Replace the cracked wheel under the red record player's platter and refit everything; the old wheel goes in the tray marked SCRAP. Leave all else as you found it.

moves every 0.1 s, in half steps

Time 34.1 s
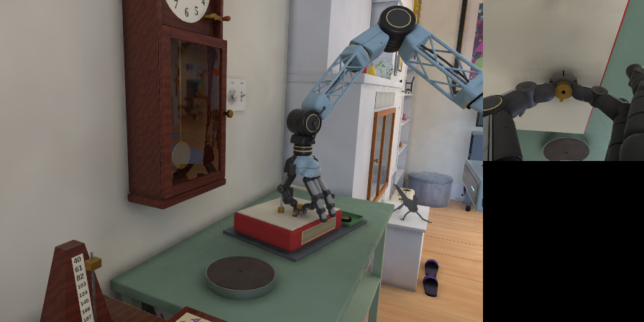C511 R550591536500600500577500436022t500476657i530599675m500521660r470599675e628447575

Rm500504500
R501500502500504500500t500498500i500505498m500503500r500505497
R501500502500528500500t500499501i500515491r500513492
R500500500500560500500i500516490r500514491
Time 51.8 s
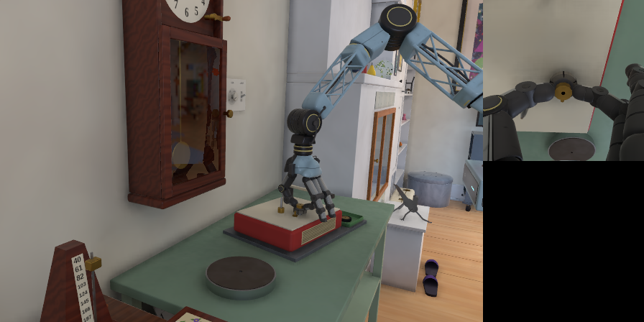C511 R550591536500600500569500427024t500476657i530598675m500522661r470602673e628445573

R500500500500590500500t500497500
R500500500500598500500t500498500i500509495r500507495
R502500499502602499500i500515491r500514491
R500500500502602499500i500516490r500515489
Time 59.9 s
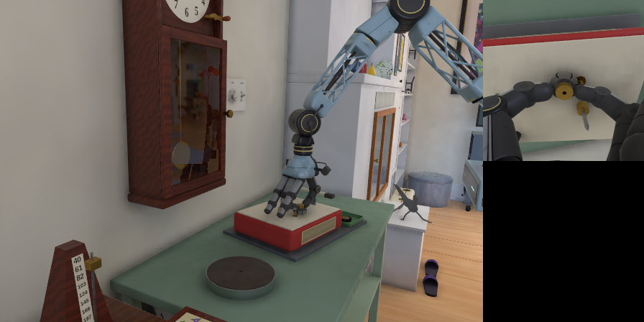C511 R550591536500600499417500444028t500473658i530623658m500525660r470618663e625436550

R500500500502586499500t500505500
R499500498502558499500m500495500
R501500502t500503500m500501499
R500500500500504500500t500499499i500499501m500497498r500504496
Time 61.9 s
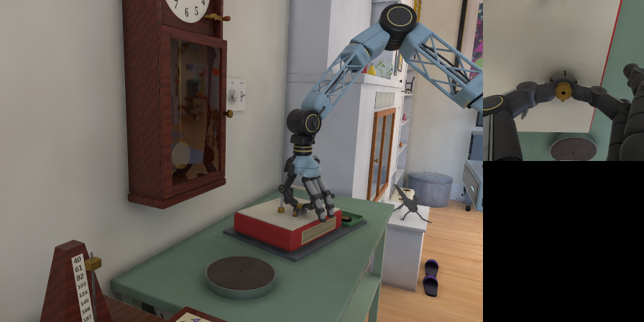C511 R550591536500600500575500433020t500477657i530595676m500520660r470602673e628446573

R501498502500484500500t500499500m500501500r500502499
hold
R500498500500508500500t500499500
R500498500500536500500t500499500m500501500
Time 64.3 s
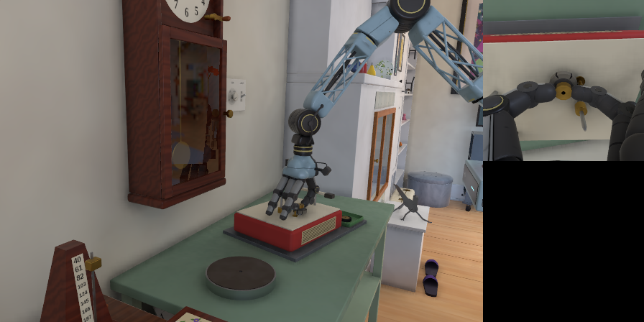C511 R550591536500600500432500427019t500478657i530614666m500520660r470612668e625436549

R502498499498392501500t500505499i500492505r500493504
R502498499500392500500i500492505m500490496r500495503
R502498499498394501500i500492505r500494504
R501500502498396501500i500492505r500493504
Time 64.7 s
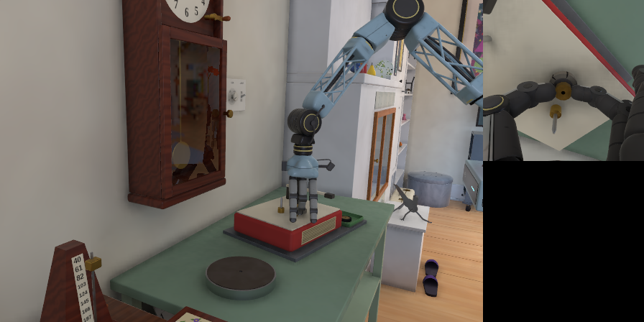C511 R550591536500600500502500400019t500478657i530604672m500520660r470605672e626440561

R501500502498398501500t500505498r500495502
R500500500500400500500
R500500500500408500500i500499500m500490495r500498501
R500500500498420501500r500495502
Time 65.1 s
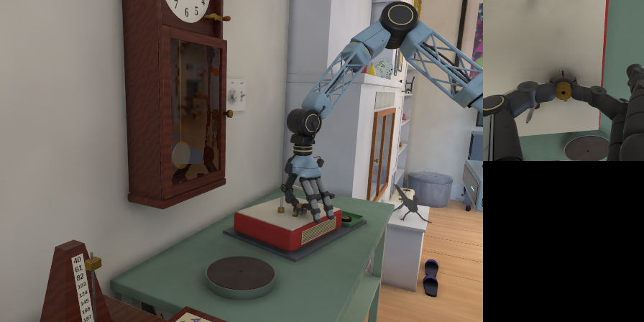C511 R550591536500600500565500424018t500478657i530599675m500520660r470600674e627445571

R500498500498448501500
Ri500497501
R500498500
R500496500
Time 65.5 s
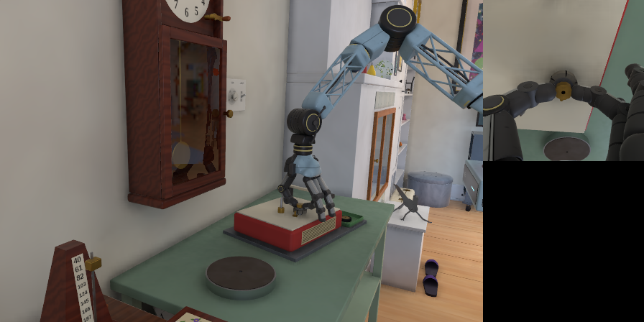C511 R550591536500600500576500435018t500478657i530597675m500520660r470595676e628447575

Ri500497501
hold
hold
R500498500
R500496500
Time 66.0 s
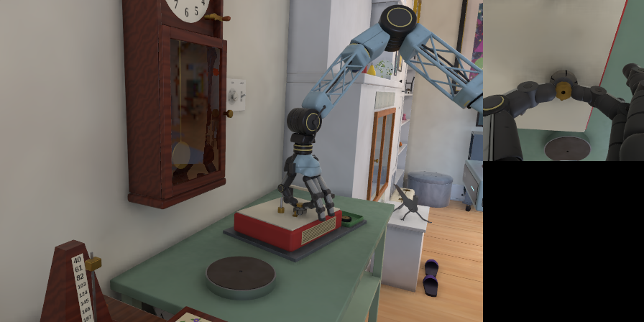C511 R550590536500600500576500435018t500478657i530594676m500520660r470595676e628446575

hold
hold
hold
R504488503
R508478507
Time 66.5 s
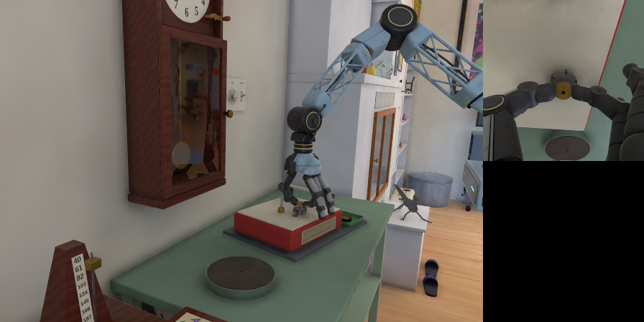C511 R550589536500600500576500435018t500478657i530594676m500520660r470595676e629446575

R518478522
R529488535
R533498539
R531508534
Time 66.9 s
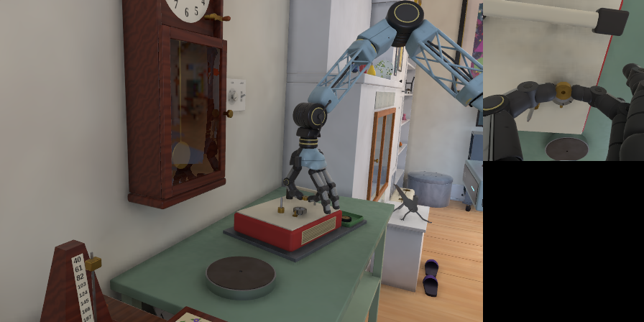C511 R556587543500600500576500435018t500478657i530594676m500520660r470595676e635442577

R523528522
R512542514
R505544506
R504534503t500503498m500492496
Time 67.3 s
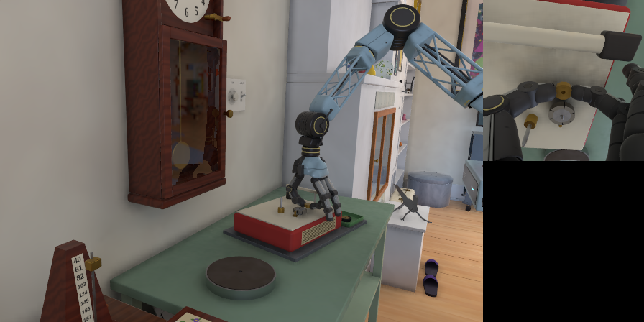C511 R558595546500600500576500435018t500478657i530594676m500520660r470595676e634445580

R502518499t500501500m500497499
Rt500499500m500501500
hold
Rt500499500m500501500
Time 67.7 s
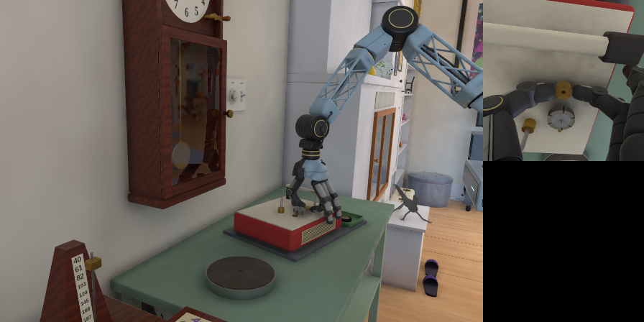C511 R558596545500600500576500435022t500477658i530594676m500521661r470595676e633446580

Rt500499500
Rt500497500m500503500
Rt500492501i500510495m500507499r500510495
R500496500t500490500i500517491m500511499r500519489
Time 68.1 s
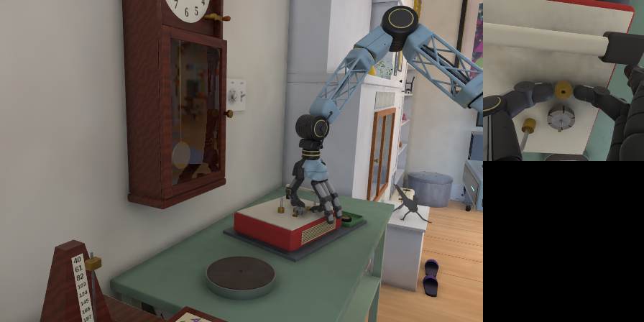C511 R558596545500600500576500435030t500472658i530599674m500526660r470600674e633446580

R500480500t500489501i500517491m500511500r500520488
R500464500t500492501i500516489m500508502r500518488
R496456497i500514489r500513491
R491460491i500511491m500502501r500508493
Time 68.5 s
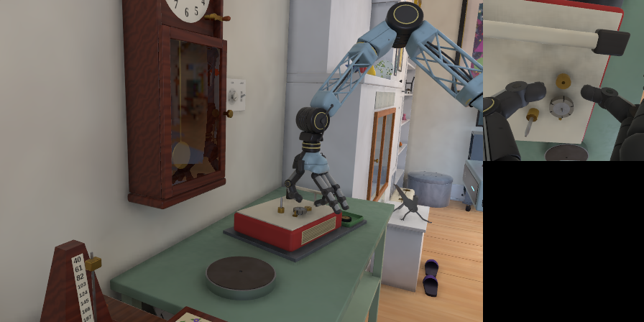C511 R558589545500600500576500435048t500463659i530619661m500535661r470621660e636443579

R477472476i500507494r500504496
R465484462i500504497
R462494456r500502499
R470500464
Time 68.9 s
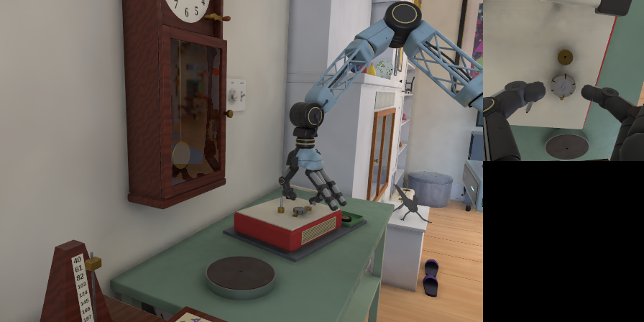C511 R551586538500600500576500435050t500463659i530625657m500535661r470625657e633443576

R483502480
hold
hold
hold
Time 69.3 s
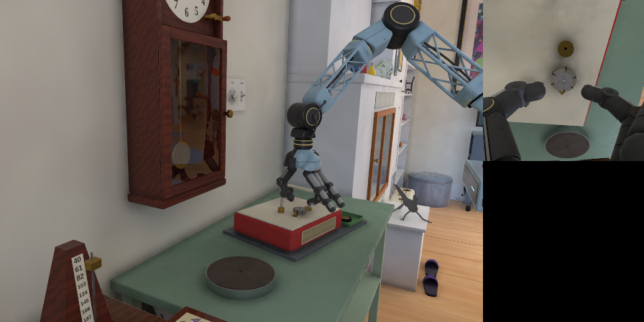C511 R550586536500600500576500435050t500463659i530625657m500535661r470625657e630444574

R502514499
R502528499t500501499m500498499
R502532499501498502500t500505499m500495499
R503526501t500508499m500492499
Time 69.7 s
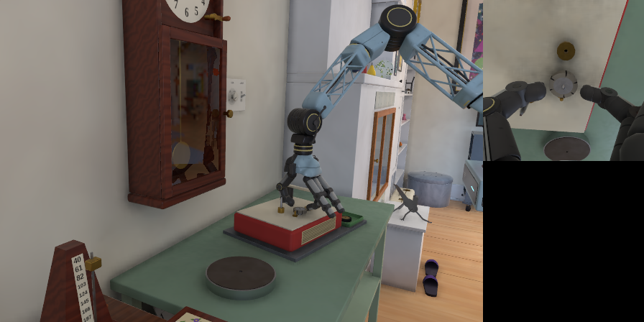C511 R550591536499600500577500436045t500465659i530625657m500533661r470625657e628446574

R503516501t500511499m500490499
Rt500503499i500499501m500496499
R500500500t500503499i500495505m500495498r500497503
Ri500493506m500494497r500495504
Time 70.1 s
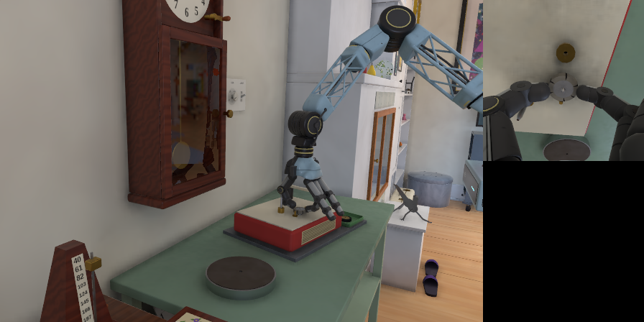C511 R550593536499600500577501436035t500469658i530622659m500528660r470623658e628447574

Ri500493506m500495498r500494505
Ri500495504r500496503
Rt500504498i500495504m500495498r500499501
Rt500505498i500495504m500494498r500499500
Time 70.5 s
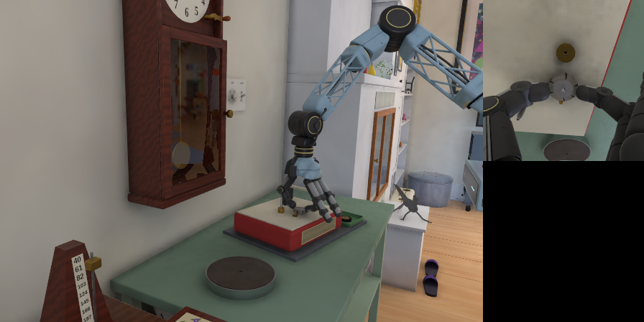C511 R550592536499600500577501436035t500469658i530616665m500527660r470614666e628447574

Ri500494504m500493498r500499500
R500498500t500506497m500492497r500498502
R500494500i500496502m500491497r500492505
R500488500t500507497i500493504m500490497
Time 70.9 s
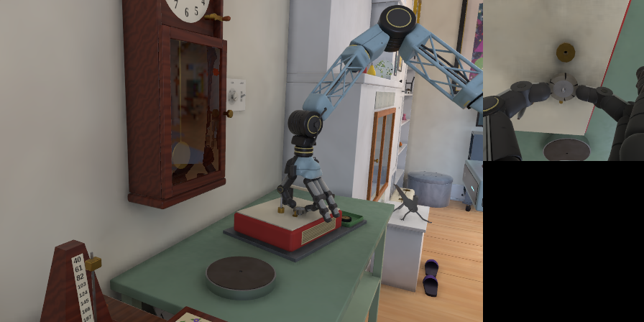C511 R550592536499600500577501436034t500470658i530609669m500527660r470609669e628447574

R500482500i500492505r500492505
R500472500i500492505m500490496r500492504
R501460502i500493504r500493504
R505440513500498500500
